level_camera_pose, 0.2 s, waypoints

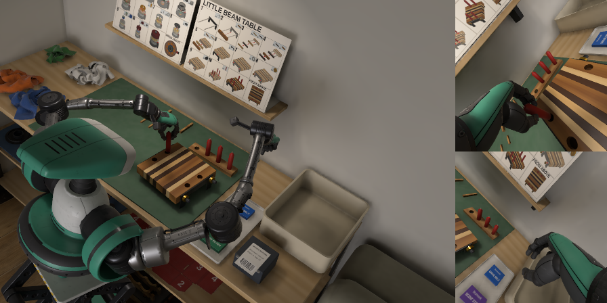R 262 1092 1205, 0 100 0, 42 0 91, 26, tips 15 26 125, 24 68 126, 7 67 125, -10 40 66, -21 39 60. L -71 1242 1419, 4 100 8, -87 7 -49, 12, tips 14 -32 124, 24 -60 125, 6 -59 126, -10 -43 55, -22 -42 50. Base. Camera 2232, 9 67 74, 99 -14 0
R566773551500600500542500591026t500500500i500500500m500500500r500500500l500500500 L482810605504600508413507451012t500500500i500500500m500500500r500500500l500500500 B500500500

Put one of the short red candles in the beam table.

R566773551500600500542500591027m500501500r500500499l501500499 L482810605503600506413506451001t502488496i499507498m500506497l501501500
